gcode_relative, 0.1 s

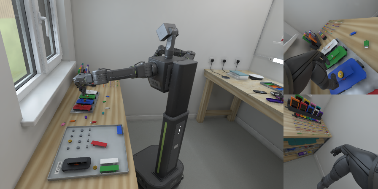R 481 -266 1083, 0 -1 -100, 100 0 0, 81, tips 13 -11 103, 20 90 104, 5 89 105, -8 34 55, -18 33 50. L 514 474 894, 0 0 -100, -84 55 0, 17, tips 14 -19 90, 14 -60 91, 6 -36 62, -8 -34 55, -18 -33 50. Base. Camera -749 980 1525, 67 -62 -42, -65 -76 8

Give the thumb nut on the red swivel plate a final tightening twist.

T1 G91 G1 X0.0 Y0.0 Z0.0 A0.0 B0.0 C0.0 S80.1
T2 G91 G1 X0.1 Y-4.4 Z0.0 A-0.4 B0.0 C-0.9 S16.5
